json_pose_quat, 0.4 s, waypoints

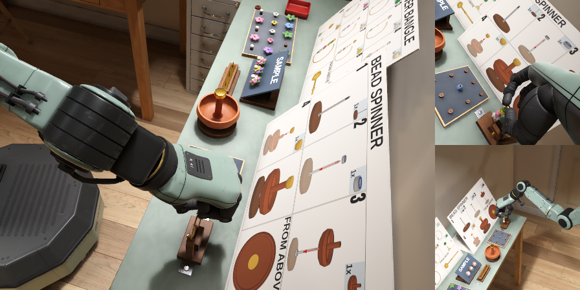R 665 -350 104, 0 0 -100, 99 12 0, 0, tips 17 46 129, 30 65 131, 8 54 84, -13 50 75. Camera 641 -599 598, 9 60 -80, 100 -4 8
{"arm": {"position": [0.665, -0.350, 0.104], "rotation": [0.000, 0.664, 0.748, 0.000], "gripper": 0.000, "thumb": [0.017, 0.046, 0.129], "index": [0.030, 0.065, 0.131], "middle": [0.008, 0.054, 0.084], "ring": [-0.013, 0.050, 0.075]}}

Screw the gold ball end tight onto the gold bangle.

{"arm": {"position": [0.666, -0.350, 0.104], "rotation": [0.001, 0.663, 0.748, 0.001], "thumb": [0.025, 0.050, 0.125], "index": [0.026, 0.063, 0.128]}}
